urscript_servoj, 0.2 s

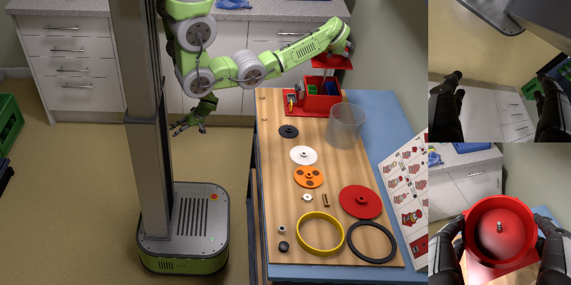R joints -23 1 72 37 63 -93 71, 574 163 1131, 22 70 -68, 95 -30 0, 112, tips 19 -65 148, 18 63 147, -18 62 147, -18 -63 147. L joints -3 -41 37 33 147 67 -153, -1 257 611, -44 24 -87, -80 -55 25, 126, tips 18 74 147, 18 -74 147, -18 -74 147, -18 74 147. Torso joints 825. Base. Camera 176 -1187 1939, -2 71 -70, 100 4 1
servoj([-0.3970, 0.0240, 1.2501, 0.6541, 1.0974, -1.6248, 1.2326]) # right
rq_move(28) # right
set_thumb([0.019, -0.065, 0.148]) # right
set_index([0.018, 0.063, 0.147]) # right
set_middle([-0.018, 0.062, 0.147]) # right
set_ring([-0.018, -0.063, 0.147]) # right
servoj([-0.0478, -0.7184, 0.6400, 0.5796, 2.5580, 1.1660, -2.6704]) # left
rq_move(0) # left
set_thumb([0.018, 0.074, 0.147]) # left
set_index([0.018, -0.074, 0.147]) # left
set_middle([-0.018, -0.074, 0.147]) # left
set_ring([-0.018, 0.074, 0.147]) # left
set_torso([0.825])
set_base([0.000, 0.000, 0.0000])

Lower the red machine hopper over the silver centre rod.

servoj([-0.3995, 0.0033, 1.1894, 0.6644, 1.0736, -1.5446, 1.1583]) # right
rq_move(59) # right
set_thumb([0.019, -0.051, 0.150]) # right
set_index([0.018, 0.038, 0.150]) # right
set_middle([-0.019, 0.037, 0.149]) # right
set_ring([-0.019, -0.036, 0.149]) # right
set_base([0.000, 0.000, 0.0002])
